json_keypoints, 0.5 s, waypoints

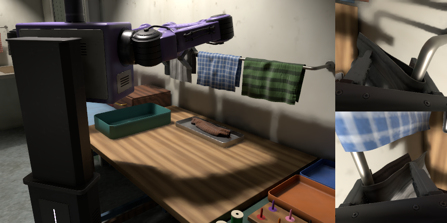R 616 -270 316, 57 -40 -71, -58 41 -70, 67. L 737 -110 307, 57 -40 -71, 58 -41 70, 68. Base. Camera -803 -588 536, 90 29 -32, 30 -95 -1
{"right": {"points": [547.5, -221.0, 401.0, 642.0, -287.4, 346.3, 591.0, -251.8, 284.9]}, "left": {"points": [667.9, -62.0, 392.3, 762.3, -128.6, 337.8, 711.4, -92.4, 276.1]}, "base": [0.0, 0.0, 0.000]}

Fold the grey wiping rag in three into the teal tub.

{"right": {"points": [535.7, -212.0, 410.6, 629.9, -278.1, 355.7, 579.5, -243.0, 294.9]}, "left": {"points": [654.6, -51.6, 405.7, 749.0, -117.8, 351.1, 698.6, -82.3, 289.9]}}
